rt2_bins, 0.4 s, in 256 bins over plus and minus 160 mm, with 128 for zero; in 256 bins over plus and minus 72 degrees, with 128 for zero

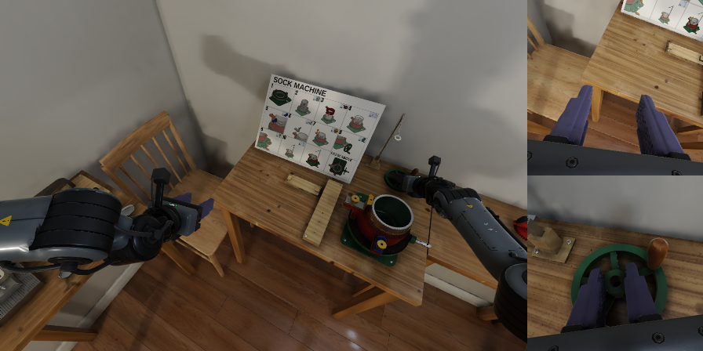R 798 -462 28, 77 1 -64, 2 -100 0, 24. L 494 197 238, 73 -13 -67, -17 -98 0, 50. Base. Camera 234 8 715, 60 7 -80, 11 -99 0

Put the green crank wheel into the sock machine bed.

0 126 127 144 134 128 126 255 128 128 128 128 128 128 120 128 128 128
